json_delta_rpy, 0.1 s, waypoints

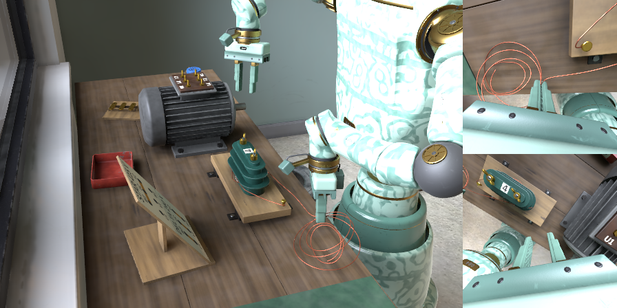R 396 -145 226, 7 14 -99, 71 -71 -5, 30. L 329 212 39, 1 13 -99, -34 -93 -12, 1. Base. Camera 788 1015 716, -25 -83 -49, -96 29 0

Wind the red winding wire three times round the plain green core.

{"right": {"position": {"x": -0.2, "y": 0.9, "z": -0.4}, "rotation": {"roll": 0.3, "pitch": 0.1, "yaw": -0.1}}, "left": {"position": {"x": -0.8, "y": 4.8, "z": -1.4}, "rotation": {"roll": 0.2, "pitch": 0.2, "yaw": 0.6}, "grip": 0.00}, "base": {"forward": -0.1, "left": 0.2, "turn_left": 0.0}}
